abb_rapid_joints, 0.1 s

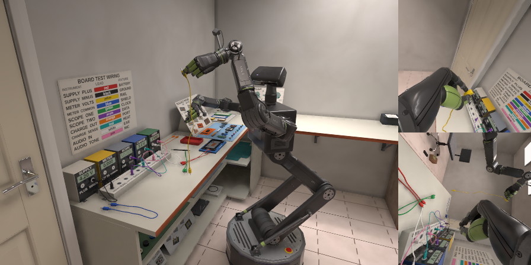R joints 65 74 -51 113 131 -45 -106, 481 -199 229, 78 39 -49, -37 92 15, 0, tips 14 39 123, 19 50 125, 6 44 68, -10 41 61, -22 40 55. L joints 117 37 -47 87 51 -107 102, 518 242 570, 71 -45 -53, -57 -82 -7, 1, tips 16 -35 124, 16 -58 125, 7 -45 63, -10 -43 57, -22 -42 51. Torso joints 294. Base. Camera 630 1318 665, -14 -94 -32, -99 16 -2
T_ROB_R: MoveAbsJ [65.4,74.2,-51.2,112.9,130.9,-44.5,-105.8], vmax, fine, tool0;
T_ROB_R: g_MoveTo 0.0;
T_ROB_R: Set_thumb [13.5,39.1,123.0];
T_ROB_R: Set_index [19.0,49.5,125.1];
T_ROB_R: Set_middle [6.2,43.8,68.4];
T_ROB_R: Set_ring [-9.6,40.7,60.9];
T_ROB_R: Set_little [-21.7,40.4,55.1];
T_ROB_L: MoveAbsJ [117.4,37.2,-46.6,87.2,51.1,-106.7,101.5], vmax, fine, tool0;
T_ROB_L: g_MoveTo 1.3;
T_ROB_L: Set_thumb [15.8,-35.3,124.2];
T_ROB_L: Set_index [15.8,-58.0,125.5];
T_ROB_L: Set_middle [6.6,-45.1,63.3];
T_ROB_L: Set_ring [-10.0,-42.8,56.9];
T_ROB_L: Set_little [-21.9,-42.0,51.3];
Set_torso [294.0];
Set_base [0.0,0.0,0.0];

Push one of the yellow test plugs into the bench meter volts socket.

T_ROB_R: MoveAbsJ [65.2,74.3,-51.1,112.9,131.1,-44.6,-106.0], vmax, fine, tool0;
T_ROB_R: Set_thumb [14.0,42.2,122.1];
T_ROB_R: Set_index [19.0,51.3,125.2];
T_ROB_R: Set_middle [6.2,43.8,68.3];
T_ROB_R: Set_ring [-9.7,40.8,60.7];
T_ROB_R: Set_little [-21.4,39.9,55.6];
T_ROB_L: MoveAbsJ [117.6,36.9,-46.6,86.7,51.0,-106.6,101.4], vmax, fine, tool0;
T_ROB_L: g_MoveTo 0.4;
T_ROB_L: Set_thumb [16.6,-42.0,122.2];
T_ROB_L: Set_index [16.9,-50.5,123.1];
T_ROB_L: Set_middle [6.5,-45.1,63.2];
T_ROB_L: Set_ring [-10.1,-42.8,57.1];
T_ROB_L: Set_little [-21.6,-42.0,51.2];
Set_base [-0.1,0.0,0.0];
